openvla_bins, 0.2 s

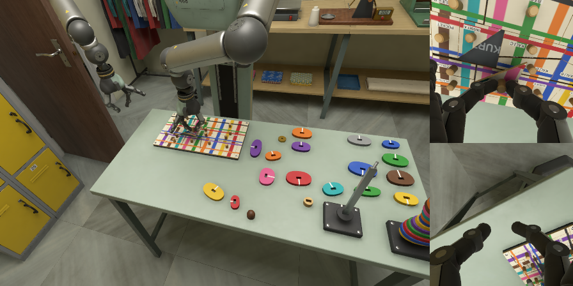R -397 -158 995, 10 69 71, 66 -59 48, 26, tips 0 -23 145, 23 102 129, 0 21 147, -23 102 129. L -90 -62 959, 9 70 71, 99 4 -17, 7, tips 0 13 145, 23 -84 143, 0 -11 147, -23 -87 141. Base. Camera 1478, -10 -70 -71

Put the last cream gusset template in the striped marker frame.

108 122 130 128 128 128 53 128 128 128 128 128 128 128 128 128 128 128 128 114 120 146 127 114 115 0 128 128 128 128 128 128 128 128 128 128 128 128 128 128 128
